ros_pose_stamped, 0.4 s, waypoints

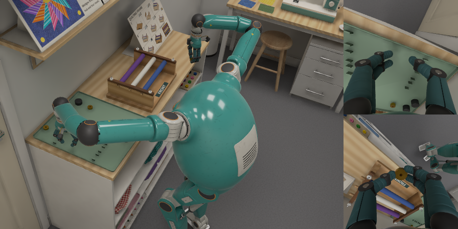R 349 -339 217, 0 0 -100, -87 49 0, 18, tips 0 -19 145, 12 15 146, -12 17 147. L 496 432 60, -1 0 -100, 85 53 0, 34, tips 0 26 146, 12 -25 147, -12 -25 147. Base. Camera -516 1093 1403, 40 -59 -70, -78 -62 8
right_pose: {position: {x: 0.3490, y: -0.3387, z: 0.2168}, orientation: {x: -0.503, y: 0.864, z: 0.001, w: 0.002}}
right_gripper: {position: 0.0178}
right_thumb: {thumb_x: 0.0000, thumb_y: -0.0189, thumb_z: 0.1450}
right_index: {index_x: 0.0115, index_y: 0.0150, index_z: 0.1461}
right_middle: {middle_x: -0.0115, middle_y: 0.0169, middle_z: 0.1468}
left_pose: {position: {x: 0.4957, y: 0.4324, z: 0.0602}, orientation: {x: -0.482, y: -0.876, z: 0.001, w: 0.003}}
left_gripper: {position: 0.0340}
left_thumb: {thumb_x: 0.0000, thumb_y: 0.0263, thumb_z: 0.1458}
left_index: {index_x: 0.0115, index_y: -0.0247, index_z: 0.1469}
left_middle: {middle_x: -0.0115, middle_y: -0.0250, middle_z: 0.1470}
base: {forward: 0.0000, left: 0.0000, turn_left: 0.000}

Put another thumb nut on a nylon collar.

right_pose: {position: {x: 0.3484, y: -0.3392, z: 0.2174}, orientation: {x: -0.503, y: 0.864, z: 0.001, w: 0.002}}
right_gripper: {position: 0.0031}
right_thumb: {thumb_x: 0.0000, thumb_y: -0.0063, thumb_z: 0.1402}
right_index: {index_x: 0.0115, index_y: 0.0078, index_z: 0.1437}
right_middle: {middle_x: -0.0115, middle_y: 0.0059, middle_z: 0.1428}
left_pose: {position: {x: 0.4950, y: 0.4320, z: 0.0611}, orientation: {x: -0.482, y: -0.876, z: 0.000, w: 0.002}}
left_thumb: {thumb_x: 0.0000, thumb_y: 0.0262, thumb_z: 0.1459}
left_index: {index_x: 0.0115, index_y: -0.0247, index_z: 0.1462}
left_middle: {middle_x: -0.0115, middle_y: -0.0249, middle_z: 0.1471}
base: {forward: -0.0003, left: -0.0008, turn_left: -0.234}
